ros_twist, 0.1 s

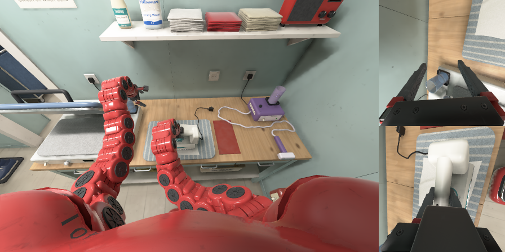R 587 27 163, 40 -23 -89, -91 -5 -40, 33. L 790 267 277, 54 -8 -84, -83 -19 -52, 78. Camera 160 -1 822, 59 -3 -80, -4 -100 0

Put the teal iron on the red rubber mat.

right_twist: {linear: {x: 0.000, y: 0.000, z: 0.000}, angular: {x: 0.00, y: 0.00, z: 0.00}}
right_gripper: {position: 0.000}
left_twist: {linear: {x: 0.000, y: 0.000, z: 0.000}, angular: {x: 0.00, y: 0.00, z: 0.00}}
left_gripper: {position: 0.078}
